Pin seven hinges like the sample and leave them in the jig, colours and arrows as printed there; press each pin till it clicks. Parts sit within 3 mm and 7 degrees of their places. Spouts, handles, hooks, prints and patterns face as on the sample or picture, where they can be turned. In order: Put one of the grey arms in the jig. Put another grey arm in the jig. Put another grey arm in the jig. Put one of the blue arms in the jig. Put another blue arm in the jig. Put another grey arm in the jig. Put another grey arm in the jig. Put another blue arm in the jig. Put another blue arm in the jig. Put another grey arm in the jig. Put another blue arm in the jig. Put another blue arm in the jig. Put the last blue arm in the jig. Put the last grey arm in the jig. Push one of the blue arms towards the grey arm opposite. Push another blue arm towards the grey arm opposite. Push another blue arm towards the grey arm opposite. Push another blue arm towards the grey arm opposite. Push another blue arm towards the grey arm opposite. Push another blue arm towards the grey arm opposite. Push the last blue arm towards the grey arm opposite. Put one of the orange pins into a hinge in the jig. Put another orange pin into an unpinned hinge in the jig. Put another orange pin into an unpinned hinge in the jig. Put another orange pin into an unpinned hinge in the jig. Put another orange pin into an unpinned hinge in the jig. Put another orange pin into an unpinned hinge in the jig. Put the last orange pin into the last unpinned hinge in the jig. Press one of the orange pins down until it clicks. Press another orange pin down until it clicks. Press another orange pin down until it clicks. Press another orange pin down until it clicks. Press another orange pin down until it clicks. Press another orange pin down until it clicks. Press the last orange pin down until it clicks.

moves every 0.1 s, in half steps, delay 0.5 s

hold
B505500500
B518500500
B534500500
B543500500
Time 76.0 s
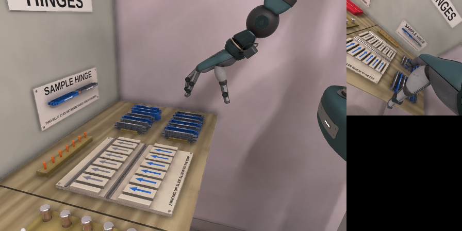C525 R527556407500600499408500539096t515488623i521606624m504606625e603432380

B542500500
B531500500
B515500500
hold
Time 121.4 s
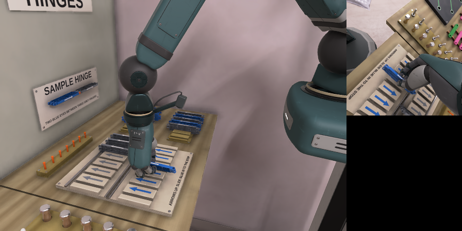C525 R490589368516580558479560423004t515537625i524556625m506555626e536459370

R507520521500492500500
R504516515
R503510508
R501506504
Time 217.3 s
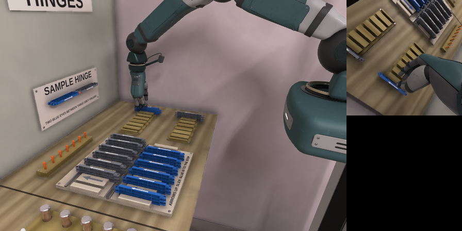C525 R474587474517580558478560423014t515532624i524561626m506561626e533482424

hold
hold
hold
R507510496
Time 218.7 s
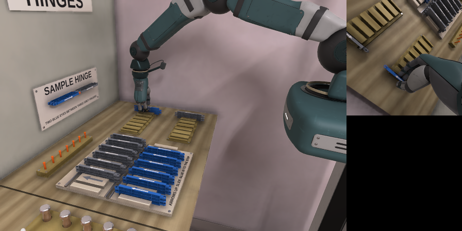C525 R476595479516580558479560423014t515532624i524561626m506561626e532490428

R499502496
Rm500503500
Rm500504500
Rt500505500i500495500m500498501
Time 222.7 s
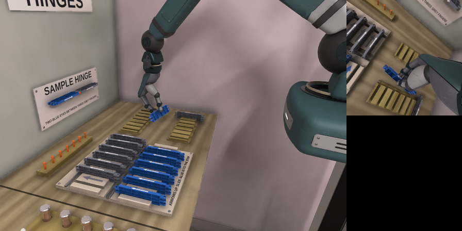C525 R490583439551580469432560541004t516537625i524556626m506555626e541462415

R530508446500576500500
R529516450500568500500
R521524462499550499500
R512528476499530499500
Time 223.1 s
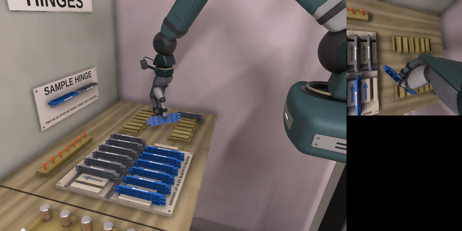C525 R495583427525580445466560573004t516537625i524556626m506555626e546455410

R505522489500514500500
R503510497500506500500
R501504499
R500502500500502500500
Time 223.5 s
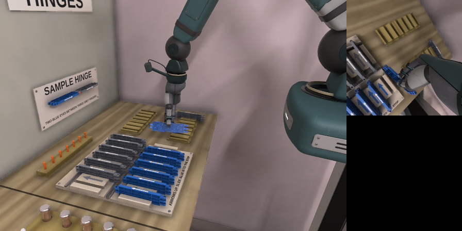C525 R501584415493580440509560579004t516537625i524556626m506555626e549451404

Rt500504499m500497498
hold
hold
R497510489500494500500
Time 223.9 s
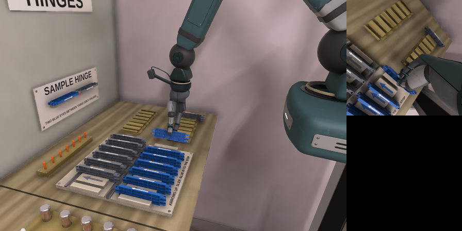C525 R502589412484580442521560577004t516537625i524556626m506555626e547452403

R494520477500490500500
R493522476
R496516485
R498510493
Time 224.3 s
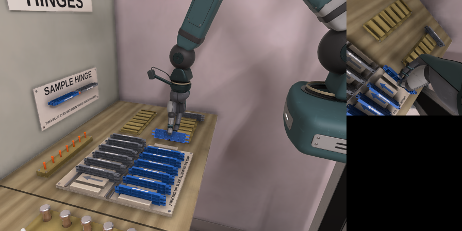C525 R502589412484580442522560577004t515536625i524556626m506555625e547452403

R499506496
hold
hold
hold
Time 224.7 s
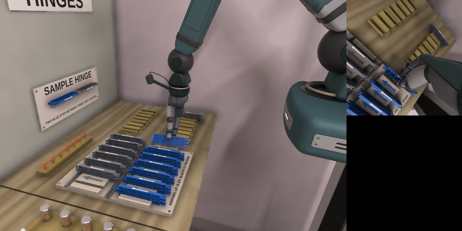C525 R501592408487580441518560578004t515536625i524556626m506555625e544454402

Rt500502499i500499499m500499499
R500500497t501500500i500500501m500499500
R500498494t500498500i500502500m500502500
R498498493500504500500t500496500i500504500m500504500
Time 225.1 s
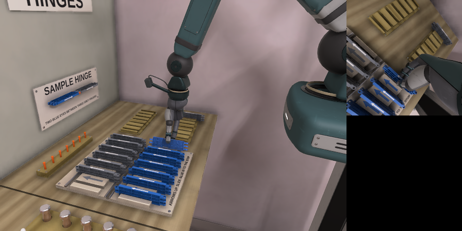C525 R501594407486580441518560578004t515536625i524556626m506555625e543455402

R498498493500506500500t499494500i500507499m500507500
R497500492500504500500t500496500
R498500490500504500500i500503500
R498500490
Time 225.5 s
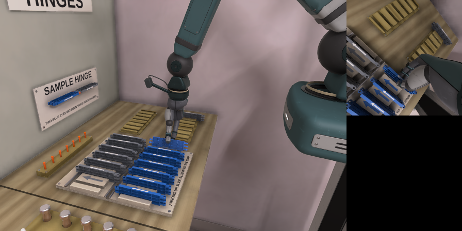C525 R501594407486580441518560578005t516536625i524556626m507555625e543455402

R498500490
R498500493t500501500
hold
hold
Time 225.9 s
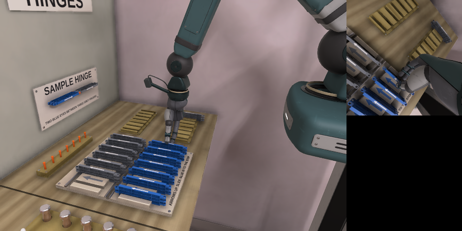C525 R500593405485580442520560577017t515530625i524562625m507562625e542455400

hold
R501492504t500501500i500498500m500498500
R503484508
R503476508m500499500
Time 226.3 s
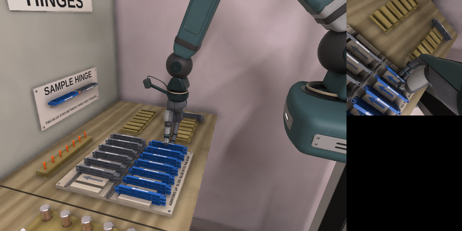C525 R500594403484580442521560577018t515530625i524563626m507563625e542455399

R500474508500496500500
R502476521500478500500
R506480537500456500500
R508486549500438500500
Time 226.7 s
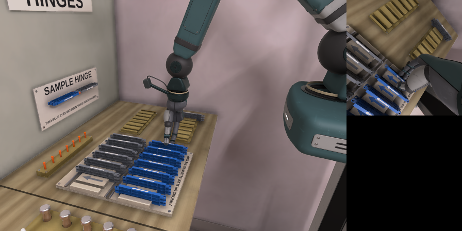C525 R500593404484580442521560577016t516531625i524563626m507562625e543454399

R509494554500426500500
R508498555500422500500
R509500554500422500500
R509500551500422500500
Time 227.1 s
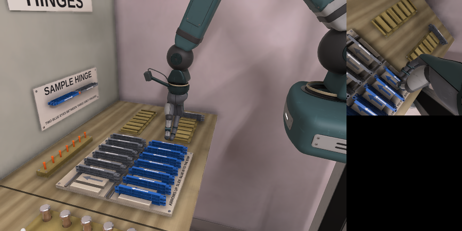C525 R501588406488580441516560578014t516532625i524561626m507561625e546451400

R511500549500420500500
R511500549500420500500
R511500547500420500500
R511500547500422500500
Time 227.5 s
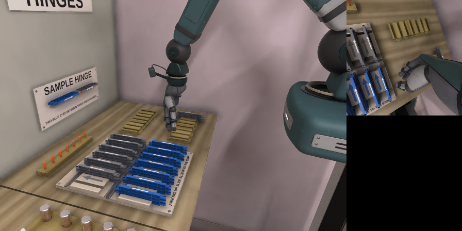C525 R503586417518580442477560576014t516532625i524561626m507561625e548452406

R512500545500422500500
R513500544500422500500
R515500545500420500500
R515500545500420500500
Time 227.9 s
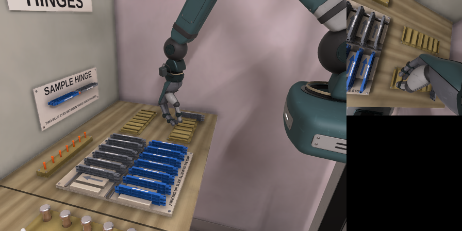C525 R507586429546580461439560551014t516532625i524561626m507561625e547455411

R518500545500422500500
R518500545500422500500
R519500546500422500500
R519500546500422500500
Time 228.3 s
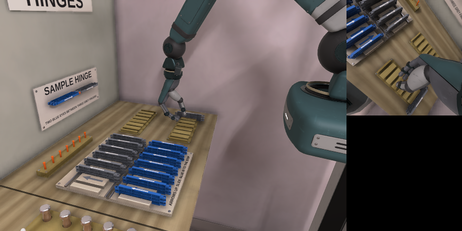C525 R510586439560580492421560510014t516532625i524561626m507561625e547457415

R520502548500422500500
R519504546500424500500
R519508544500432500500
R515510534500450500500
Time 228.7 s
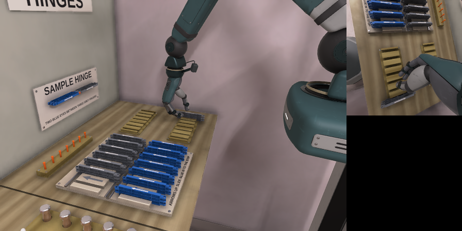C525 R513586450554580526428560465014t516532625i524561626m507561625e549457418

R510512521500466500500
R504510510500482500500
R501506504500492500500
hold
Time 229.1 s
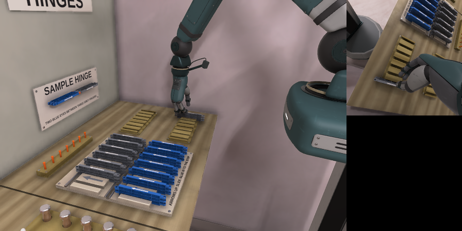C525 R517587461532580551458560432014t516532625i524561626m507561625e551458421

hold
hold
R507512498
R514522497
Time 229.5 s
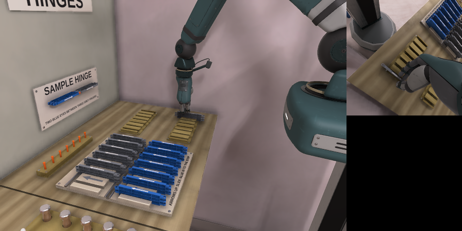C525 R518589467517580558478560423014t516532625i524561626m507561625e552459424

R514526497
R508522497
R503518500
R501516501
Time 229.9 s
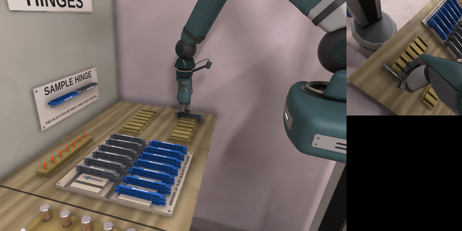C525 R518589467516580558479560423014t516532625i524561626m507561625e552459424

R500512500
R499506496
R497502492
R497502489
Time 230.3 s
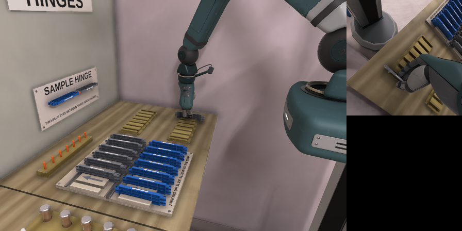C525 R521594466516580558479560423014t516532625i524561626m507561625e551461426

R497502492
Rm500503501
Rm500504501
Ri501502500m500505502
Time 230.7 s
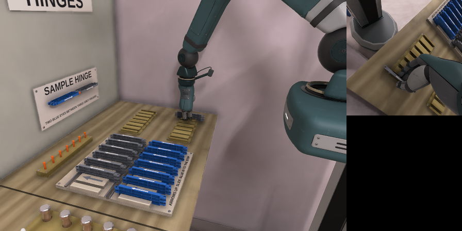C525 R521596466516580558479560423013t516532625i524560625m507560625e550462427

Rt500506500i501496500m500499502
R500502500i500496500m500498501
R500504503t500506499i500495500m500496500
R501504504t500501499i500495500m500495500
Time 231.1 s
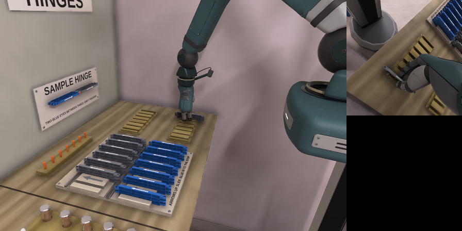C525 R520596465516580558479560423012t516532625i523560625m506558624e549462426

Rt500503499i499500500m500499500
Rt500508498i499499499m500499499
Rt500510498
Rt500508498
